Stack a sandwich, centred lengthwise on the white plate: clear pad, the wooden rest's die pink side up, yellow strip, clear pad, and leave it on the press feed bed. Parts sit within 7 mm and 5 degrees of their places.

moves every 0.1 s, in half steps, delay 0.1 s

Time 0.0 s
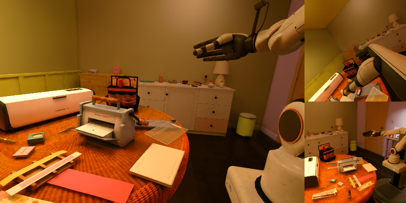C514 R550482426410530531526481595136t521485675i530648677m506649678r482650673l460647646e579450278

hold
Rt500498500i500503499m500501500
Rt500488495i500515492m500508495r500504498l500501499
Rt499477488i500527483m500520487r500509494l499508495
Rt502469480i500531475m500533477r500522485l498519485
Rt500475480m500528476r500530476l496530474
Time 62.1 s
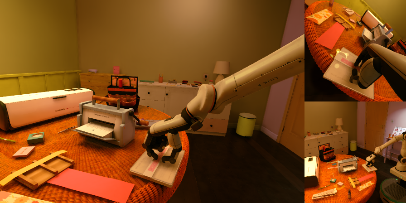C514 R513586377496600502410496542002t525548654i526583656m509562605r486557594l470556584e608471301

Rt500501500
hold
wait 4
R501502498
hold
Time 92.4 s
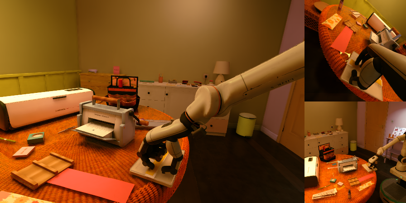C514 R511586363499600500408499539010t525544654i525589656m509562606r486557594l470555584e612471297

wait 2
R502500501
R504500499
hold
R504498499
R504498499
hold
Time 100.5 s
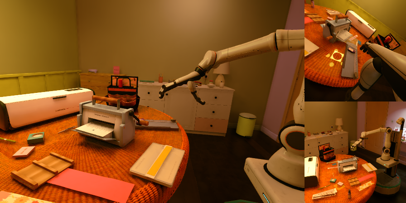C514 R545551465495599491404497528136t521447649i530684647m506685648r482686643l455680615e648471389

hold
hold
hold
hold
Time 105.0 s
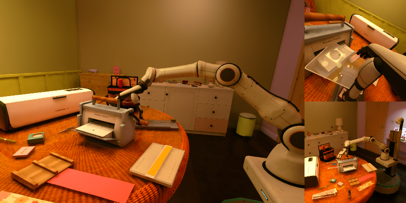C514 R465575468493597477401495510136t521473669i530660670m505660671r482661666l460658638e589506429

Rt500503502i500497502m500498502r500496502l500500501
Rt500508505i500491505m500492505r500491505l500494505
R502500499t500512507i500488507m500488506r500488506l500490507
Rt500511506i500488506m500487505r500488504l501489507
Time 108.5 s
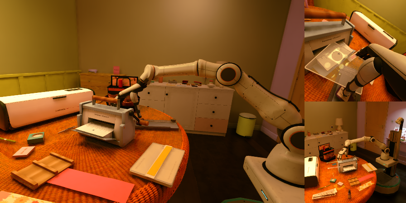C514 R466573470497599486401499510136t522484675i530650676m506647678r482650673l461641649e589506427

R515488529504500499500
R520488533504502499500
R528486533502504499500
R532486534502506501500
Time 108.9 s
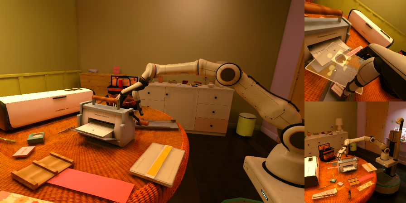C514 R469571477498599489401499511136t521484675i530650676m506647678r482650673l461641649e590506429

R536486533500508500500
R543486533500510500500
R548492522500508500500
R557494510500508500500
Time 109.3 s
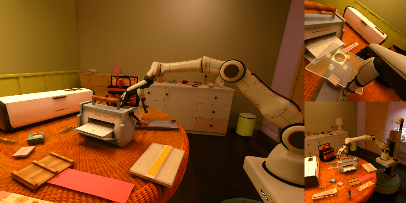C514 R476569484497599489401499517136t521484675i530650676m506647678r482650673l461641649e595501430

R567496492500508500500
R577498478501508498500
R582502467501508498500
R583502464501506498500
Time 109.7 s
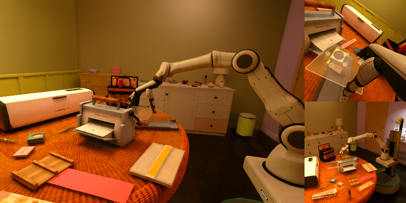C514 R490569484496599490403499523136t521484675i530650676m506647678r482650673l461641649e606490424

R586504462499506498500
R580502467499506498500
R552502479
hold
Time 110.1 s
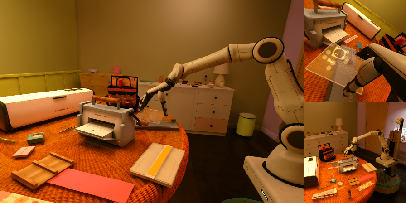C514 R508570476495599490404498528136t521484675i530650676m506647678r482650673l461641649e621479414

R501500498
hold
R505496495
R534498483500504500500
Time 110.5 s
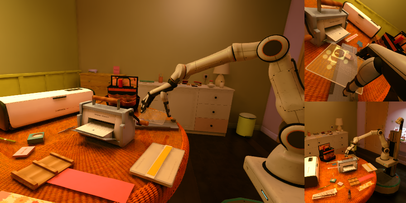C514 R510570475496599490404499528136t521484675i530650676m506647678r482650673l461641649e622478414

R564502466500506500500
R573504454500508500500
R568506451498508499500
R565506446498508499500
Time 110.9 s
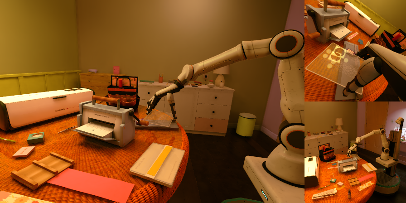C514 R521571469495599491405499532136t521484675i530650676m506647678r482650673l461641649e631474406

R562506443499506498500
R554506441499506498500
R547506439499506498500
R533502437499504498500
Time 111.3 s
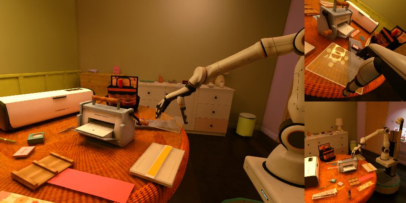C514 R534573457494599490407498538136t521484675i530650676m506647678r482650673l461641649e644471395

R517500434
R503500432
R491500429
R486498427498500499500
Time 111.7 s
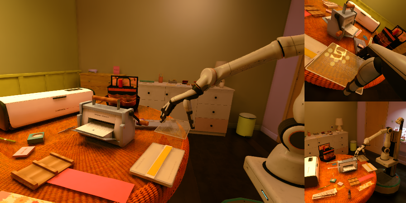C514 R538574443495599491408499540136t521484675i530650676m506647678r482650673l461641649e653471388

R485498429
R483498429
R481498428500500500500
R481500428
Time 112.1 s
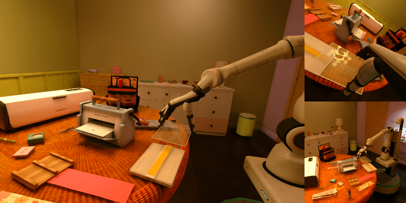C514 R535574427495599491408499540136t521484675i530650676m506647678r482650673l461641649e658471387

R481498430t499533506i499479505r501496501
R479498429
R478498431
R478498431
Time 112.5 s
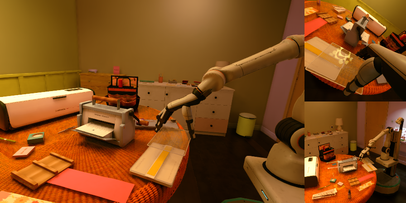C514 R530574412495600492408499540136t521483675i530649677m506647678r483650673l461641649e658471389

R478498431
R481498436
R484498448
R490498464
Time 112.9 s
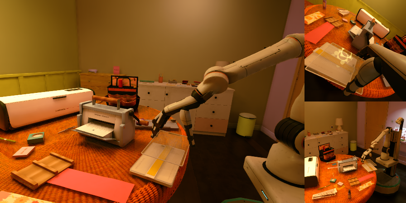C514 R525574398495600492408499540136t521483675i530649677m506647678r483650673l461641649e656471391

R493500475
hold
hold
hold
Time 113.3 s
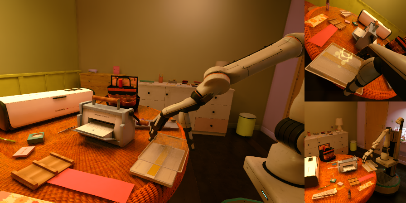C514 R523574392495599491408499540136t521483675i530649677m506647678r483650673l461641649e654471391

B503501500
B512504500
B519506500
Rt501534506r500497501 B517505500
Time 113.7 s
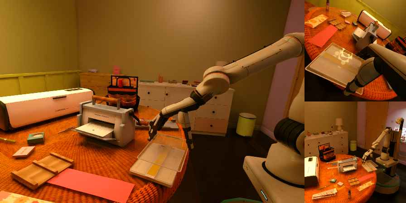C514 R522573392495599491408499540136t521483675i530649677m506647678r483650673l461641649e652471391

hold
R504496499
hold
hold
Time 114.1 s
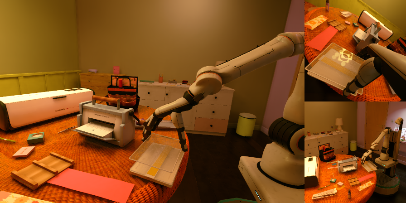C514 R516574391495599491408499540136t521483675i530650676m506647678r483650673l461641649e647471390

hold
hold
R502502501
R502508501
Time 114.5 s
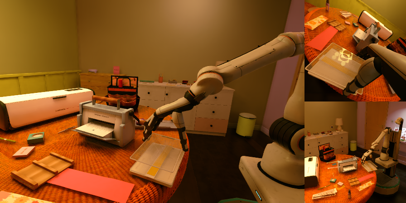C514 R517574391495599491408499540136t521483675i530650676m506647678r483650673l461641649e647471390

R504518501498502499500
R504524501499504498500
R504528501
R502526501
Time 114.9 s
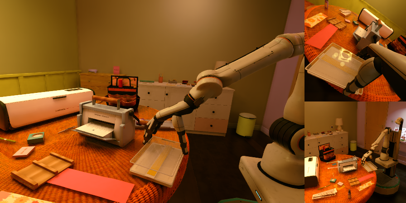C514 R517578391496599490409500542136t521483675i530650676m506647678r483650673l461641649e646471390

R502522501
R502516501
R502514501
R504514501t501525506i499485504m500493501r500497500
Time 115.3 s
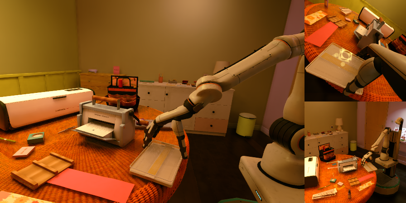C514 R517582391495599491409499542136t521483675i530650676m506647678r483650673l461641649e644471390

Rt500508503i500495502m500497501r500499500
Rt500499500i500501500m500500501r500501500l500501500
R502506499t500499499i500501499m500501500r500502500l500502499
Rt500499499i500501499m500501500r500502499l500502498
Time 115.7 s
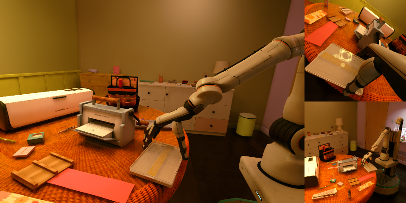C514 R517583391495599491409499542136t521481674i530651676m506649678r483651673l460642649e643471390

Rt500498499i500504498m500501500r500503498l500503498
R502500501t500497498i500509495m500506497r500506496l501504498
Rt500491494i500514491m500510493r500508495l499513492
Ri500516490m500510493l499512493
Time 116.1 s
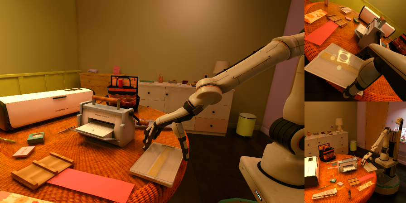C514 R517584391496599490409500542136t521477672i530651676m506654676r483655670l462641649e643471390

Rt500498498i500510494m500505497
Ri500499500
Rm500499501l500505497
Rl500505497
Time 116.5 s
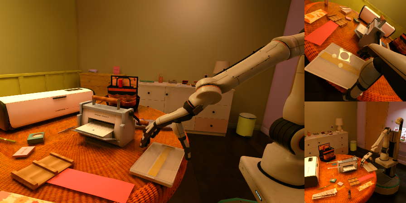C514 R517584391496599490409500542136t521473669i530662669m506661671r483660667l461649645e643471390

Rl499506496
Rl499505496
hold
hold
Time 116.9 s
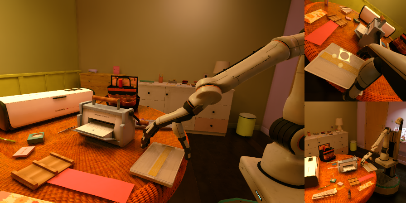C514 R517584391496599490409500542136t521474669i530660670m506660672r483660667l461655640e643471390

hold
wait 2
R499500496
R495500488502500501500
R492500477504500501500
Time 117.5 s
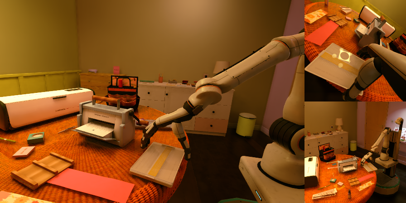C514 R517584390496599490409500542136t521474669i530660670m506660672r483660667l460657639e642471390

R488502468504500501500
R486502463503500503500
R484502460503498503500
R486502463503498503500
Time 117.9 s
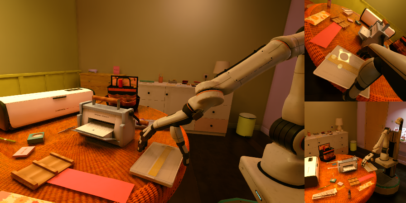C514 R514585383494600494409498542136t521474669i530660670m506660672r483660667l460657639e639471390

R487502467503500503500
R491502474
R492500483
R496500493
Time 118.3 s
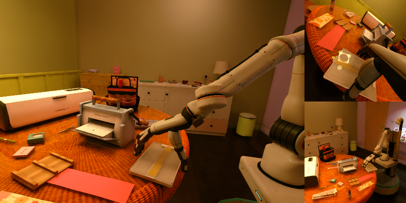C514 R511585377493600496409496542136t521474669i530660670m506660672r483660667l460657639e635471389

R501500498
R502498501500500500500
R502498501
hold
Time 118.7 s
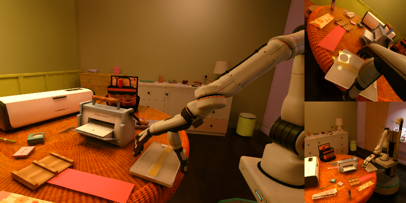C514 R511585376493600496409496541136t521474669i530660670m506660672r483660667l460657639e634471388

hold
R501502502
R501504502
R502506501
R502504501
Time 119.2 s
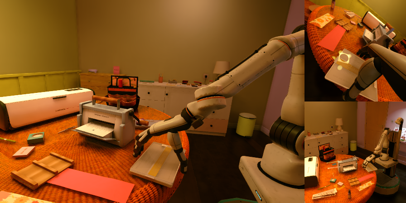C514 R511586376493600496409496541136t521474669i530660670m506660672r483660667l460657639e634471388

R502504501
R500504500
R500504500
R502498501
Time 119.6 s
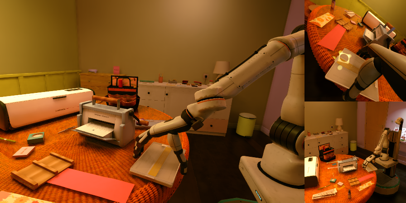C514 R511587376493600496409495541136t521474669i530660670m506660672r483660667l460657639e634471388

hold
hold
hold
hold
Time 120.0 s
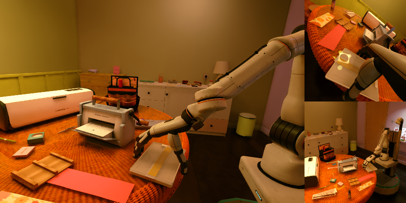C514 R511587376493600496409495541136t521474669i530660670m506660672r483660667l460657639e634471388

hold
R501498502t500506504i500495504m500494504r500494504l500495504
R501496502t500511506i500489506m500488506r500488506l500490507
R502494501t500512506i500488507m500488506l500490507
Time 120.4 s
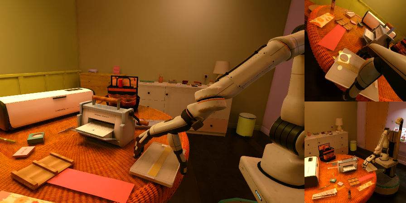C514 R511586376493600496409495541136t521476671i530658672m506659673r483657669l460655641e634471388

R502494501t500504501i500497501m500497501r500496502l500495503
R502496501t500503501r500501500l500498501
Rt500503500i500499499
R500496500500500500500t500505502i500496502m500497501r500499500l500498501
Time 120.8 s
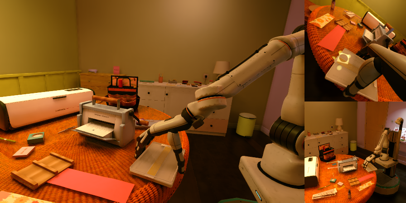C514 R511586376493600496409495541136t521481674i530653674m506654676r483651672l460646646e635471388

hold
Rr500499500
hold
hold
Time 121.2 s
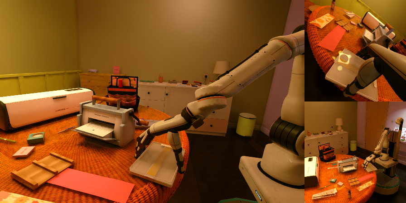C514 R511585376493600496409495541136t521481674i530652675m506651677r483651672l460645647e635471388

Rr499500500
hold
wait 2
R504498501
R506498500500502500500
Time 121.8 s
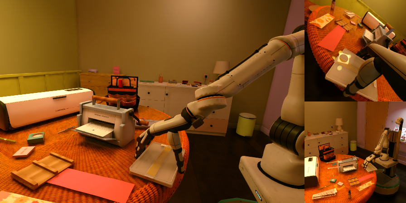C514 R511585376493600496409495541136t521481674i530652675m506651677r482651672l460645647e635471388

R507498496500504500500
R510498493500506500500
R514498494500508500500
R515498492500508500500i499496501r501499500
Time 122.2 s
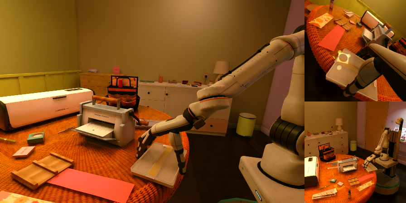C514 R512585375493600496411495544136t521481674i530652675m506652677r482652671l460645647e635471388

R515498492500508500500
R513498491500508500500
R513498491500508500500
R515498492500508500500
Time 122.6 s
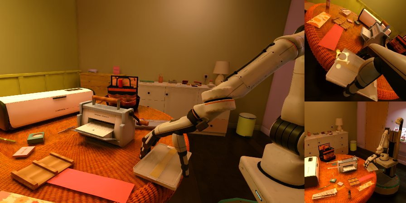C514 R515585373492600497413495550136t521481674i530652675m506652677r482652671l460645647e636471388

R515498492500508500500
R515500492501508498500
R515500492501508498500
R513498491498508499500
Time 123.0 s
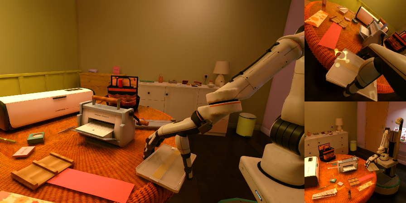C514 R518585371492600498417495555136t521481674i530652675m506652677r483652671l460645647e637471388

R510498493498506499500
R509500496500504500500
hold
R504502499502502501500
